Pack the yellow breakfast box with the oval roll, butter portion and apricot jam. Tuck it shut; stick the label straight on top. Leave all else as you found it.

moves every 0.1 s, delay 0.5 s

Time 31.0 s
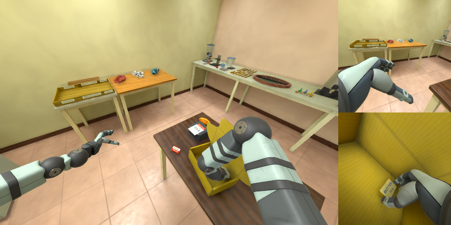C538 R570672321498600508596500526027t514511604i512565605m505537555r491535549e562563306 L425626353562560551559509419081t513510603i518411604m503411605r489410602e376574252 E498538

E457521
E430534
E417540
E428534
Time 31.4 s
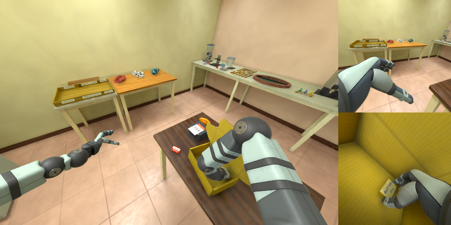C538 R570672321498600509596500526027t513511604i512565605m505537555r491535549e562563306 L425626353562560551559509419081t513510603i518411604m503411605r489410602e376574252 E498538

hold
hold
hold
hold
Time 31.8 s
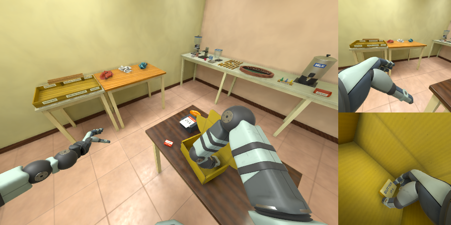C542 R557670330497600508592500539027t513511604i512565605m505537555r491535549e551562314 L409624342554560559569509428081t513510603i518411604m503411605r489410602e374572236 E490542

hold
hold
Rt502507500
R501500500
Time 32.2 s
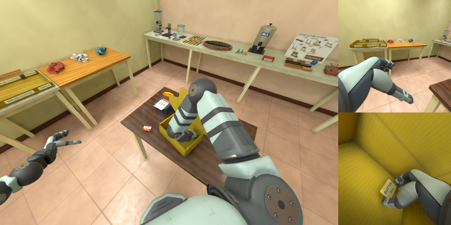C548 R531668342495600507580500560027t513511604i512565605m505537555r491535549e528559325 L384622318538560571584509447081t513510603i518411604m503411605r489410602e376570206 E476549

hold
R501500500
hold
hold
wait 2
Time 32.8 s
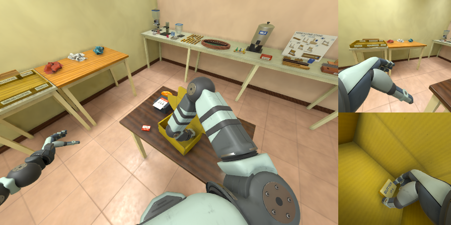C549 R530668343495600507579500561027t513511604i512565605m505537555r491535549e528559325 L384622318538560571585509447081t513510603i518411604m503411605r489410602e376570206 E476549

hold
R501501499t500506499i501495500
R500502499501500501500t500502500i500498500
Rt500499500i500501500
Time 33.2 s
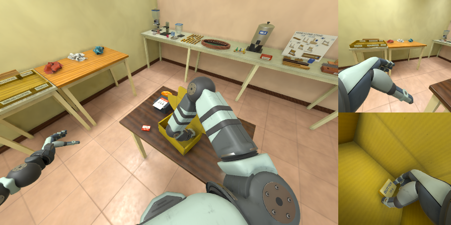C549 R530668342495600507579500561027t514511605i512565605m505537555r491535549e528559325 L384622318538560571585509447081t513510603i518411604m503411605r489410602e376570205 E476549

hold
Rt500499500i500501500
Rt500498500i500501500
Rt500496500i500503500
Rt500492500i500508500m500500502r500499502
Rt499491500i500510500m500499504r500499504
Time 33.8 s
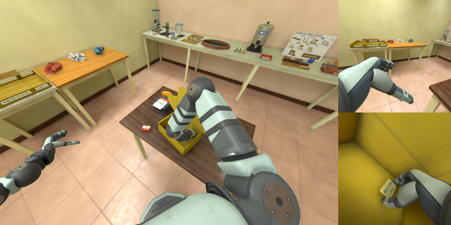C549 R530668343494600508579500561028t514511605i512566605m505537555r491535549e528559326 L384622318538560571585509447081t513510603i518411604m503411605r489410602e376570206 E476549

Rt498491500i500510500m500500505r500499505
Ri500508500m500500504
R501500500499500499500m500500503r500500503
R502492500t499500500i500502500m500500502
R501482499t500501500i500498500
R500471497t500506501i500492501m500500499r500500499
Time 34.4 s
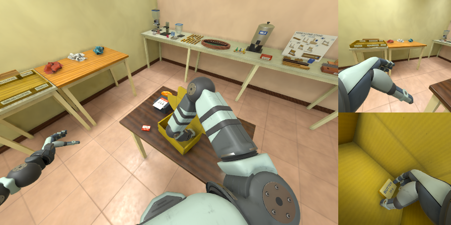C549 R530668343494600508579500561037t514504605i513573605m505536558r491534551e528559325 L384622318538560571585509447081t513510603i518411604m503411605r489410602e376570206 E476549

R499463495t500501500i500499500m500500501r500500501
R498455494500500501500t500503500i500498500
R494450494498500502500i500498500m501500500r500500501
R487450495495499504500t500499500i500500499m501500500
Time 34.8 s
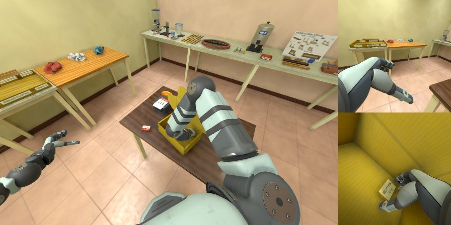C549 R530665342495600507579500561044t512501605i513578605m505537562r491534555e528556324 L384622318538560571585509447081t513510603i518411604m503411605r489410602e376570205 E476549

R478452496492498506500i500501500
R472455498490497508500t500503500i500496500m500500499r500500499e525470481
R469457500489496509500t500501499i500501500m499500500r500499500e524477484
R469457501489496510500t500501500e521482485
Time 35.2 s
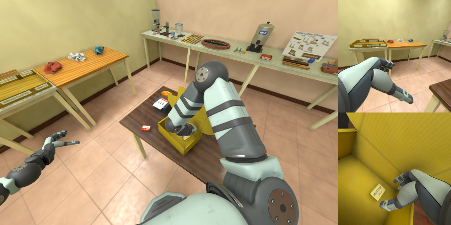C549 R528646340494600506579501561038t512504605i513574606m505537562r491534556e533539319 L384622318538559571585509447081t513510603i518411604m503411605r489410602e376570205 E476549

R470456502490496511500i500502500
R473455504492496512500i500501500
R476453506493496512500r500501500
R481452509494495513500
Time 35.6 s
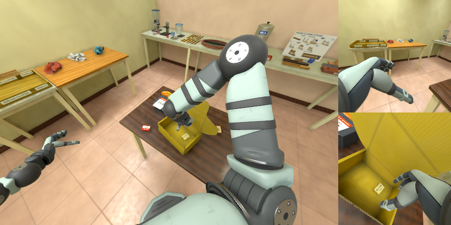C549 R518629339485599495577515562037t512504605i513572605m506537562r491534555e541527312 L384622318538560571585509447081t513510603i518411604m503411605r489410602e376570206 E476549

R485452513496494514500
R494453518500493515500
R504456522504493516500
R516463525508493515500
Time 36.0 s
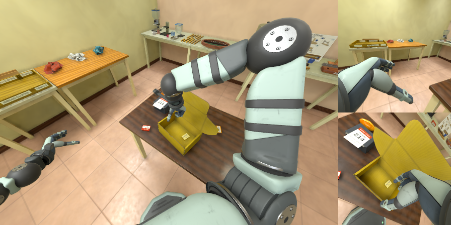C549 R505610340470593481569535563038t512504605i513574605m505537562r491533556e549520305 L384622318538560571585509447081t513510603i518411604m503411605r489410602e376570205 E476549

R525473526511494514500
R532483526513494512500
R538490526514494510500
R542497525515494509500e549530498
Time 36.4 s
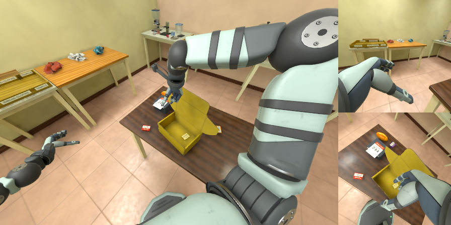C549 R499589346454585474554550568038t512504605i513574605m505537562r491534556e558517301 L384622318538560571585509447081t513510603i518411604m503411605r489410602e376570205 E476549

R546503523516494508500e554545502
R549508521517495507500e553557502
R549511520517495506500e546563499
R549516518516495504500e539570497
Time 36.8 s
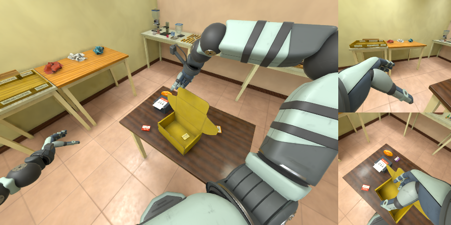C549 R511578359439577483535546582038t512504605i513574605m505537562r491534556e579522296 L384622318538560571585509447081t513510603i518411604m503411605r489410602e376570205 E476549

R548520515515495503500e530569493
R548523513514496503500e524566488
R548524511513496503500e517559484
R549527508513496502500e513550481
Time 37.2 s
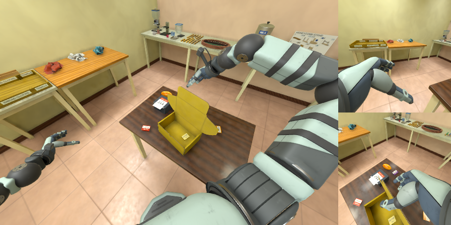C549 R528580368433574494525530592038t512504605i513574605m505537562r491534556e596537296 L384622318538560571585509447081t513510603i518411604m503411605r489410602e376570205 E476549

R547528505512496502500e509541478
R546531503510497501500e506533478
R543532501510497500500e503529482
R541534498508497500500
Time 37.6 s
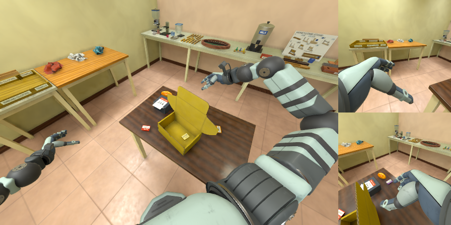C549 R551590376428569506516508598038t512504605i513574605m505537562r491534556e612573291 L384622318538560571585509447081t513510603i518411604m503411605r489410602e376570206 E476549

R540536495507498500500
R537538492505498500500
R535540488503499500500
R532540485
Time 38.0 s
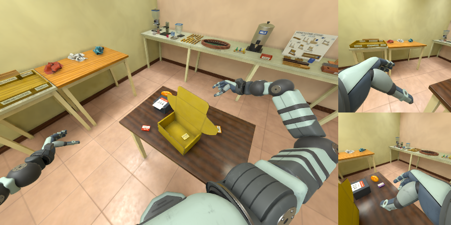C549 R570603378426566513511493599038t512504605i513574605m505537562r491534556e614588282 L384622318538560571585509447081t513510603i518411604m503411605r489410602e375570206 E476549

R529541481499500499500
R525543477497501499500
R522542475495502499500
R517541472493502500500
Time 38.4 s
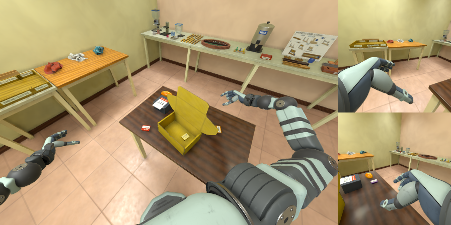C549 R585617376425565515508486599038t512504605i513574605m505537562r491534556e615594277 L384622318538560571585509447081t513510603i518411604m503411605r489410602e375570206 E476549

R513538472492503500500e499511487
R509530476493503500500
R504520482495502500500
R501510490497501500500
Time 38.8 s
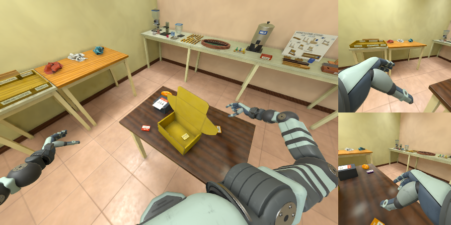C549 R597635368426566515509488599038t512504605i513574605m505537562r491534556e615598272 L384622318538560571585509447081t513510603i518411604m503411605r489410602e375570206 E476549

hold
hold
R500499499
R499500499t500497500i500503500
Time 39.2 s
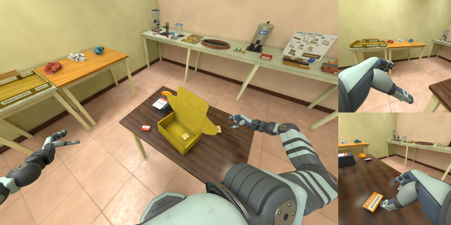C549 R602650358426567511513498599038t512504605i513574605m505537562r491534556e615602266 L383621318538560571585509447081t513510603i518411604m503411605r489410602e375570206 E476549

R493506500t500494500i500506500
R487513501500501500500t500491500i500509500
R482518502500502500500t500492500i500508500
R480520503500502500500
R482519503500502500500
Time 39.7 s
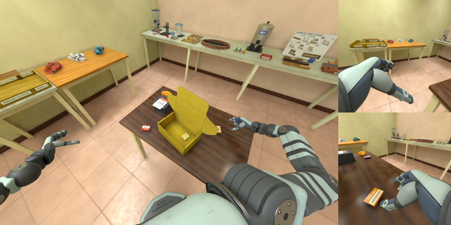C549 R602652356426567510514500599039t512504605i513574605m505537562r491534556e615603264 L383621318538560571585509447081t513510603i518411604m503411605r489410602e375570206 E476549

R485517502
R488514501
R491511500
R492510500
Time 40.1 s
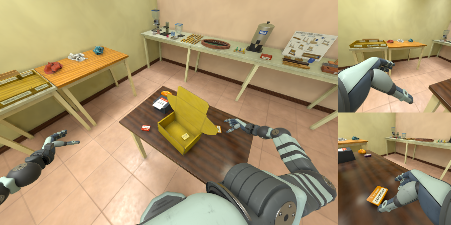C549 R596658357426567511515500599053t512495605i512584605m505537562r491534556e613606264 L383621318538560571585509447081t513510603i518411604m503411605r489410602e375570206 E476549

R493509500
R496505500
R499501499
hold
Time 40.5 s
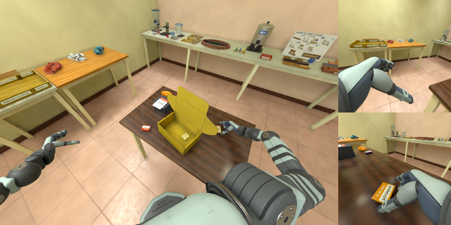C549 R590666359427567512516500599054t512494605i512585605m505537562r491534556e610612264 L384621318538560571585509447081t513510603i518411604m503411605r489410602e375570206 E476549

hold
Rt500501500i500499500
Rt500505500i500496500
Ri500496500
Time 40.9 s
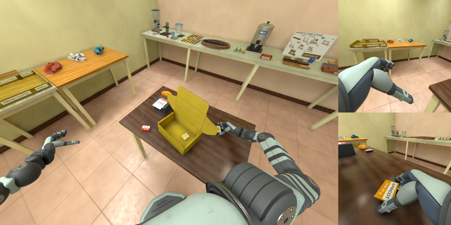C549 R588668359427567512517500599054t512494605i512585605m505537562r491534556e609613265 L384621318538560571585509447081t513510603i518411604m503411605r489410602e375570206 E476549

Rt500504500i500496500
Rt500504500i500495500
Rt500504500i500495500
Rt500504500i500495500
Rt500504500i500495500
Rt500504500i500495500
Ri500495500
